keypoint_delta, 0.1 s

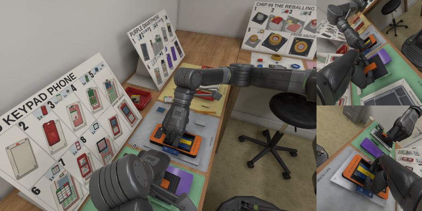R 67 517 391, 0 100 0, -39 0 -92, 9, tips 18 29 107, 18 64 108, 6 43 71, -10 41 63, -22 39 56. L -2 464 217, 0 100 1, -41 1 -91, 7, tips 17 -31 107, 18 -61 108, 6 -45 65, -10 -43 58, -22 -41 53. Base. Camera 1358, 0 67 75, 100 1 0

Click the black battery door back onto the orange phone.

R501496500498500495501500504t500500500i500500500m500500502r500499502l500500501 L500500500503500507497500493t500498499i500505497m500500500r500500500l500500500 B500500500
